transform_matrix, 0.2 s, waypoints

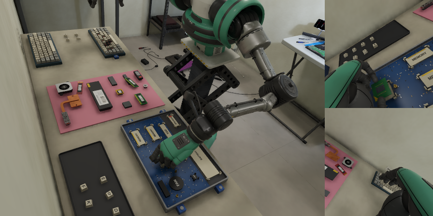R 490 -86 290, 0 0 -100, 100 0 0, 96, tips 15 -12 123, 21 106 124, 4 106 125, -13 107 122, -28 104 102. L 489 506 40, -1 -15 -99, -100 -6 2, 20, tips 16 -22 107, 17 -69 108, 6 -45 63, -11 -42 56, -22 -42 51. Base. Camera 749 826 620, -41 -61 -67, -89 44 14
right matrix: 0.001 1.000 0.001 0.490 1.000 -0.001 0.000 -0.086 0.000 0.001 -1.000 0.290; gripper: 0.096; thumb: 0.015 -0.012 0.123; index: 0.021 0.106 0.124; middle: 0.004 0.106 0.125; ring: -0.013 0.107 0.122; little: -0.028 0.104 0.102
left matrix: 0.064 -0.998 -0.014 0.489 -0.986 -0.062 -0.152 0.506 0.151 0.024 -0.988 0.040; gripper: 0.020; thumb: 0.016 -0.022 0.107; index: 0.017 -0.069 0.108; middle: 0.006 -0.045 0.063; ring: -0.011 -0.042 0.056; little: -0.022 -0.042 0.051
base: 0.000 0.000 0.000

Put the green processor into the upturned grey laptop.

left matrix: 0.063 -0.998 -0.008 0.489 -0.984 -0.061 -0.168 0.504 0.167 0.018 -0.986 0.032; gripper: 0.005; thumb: 0.017 -0.028 0.105; index: 0.018 -0.062 0.106; ring: -0.011 -0.043 0.056; little: -0.021 -0.041 0.052
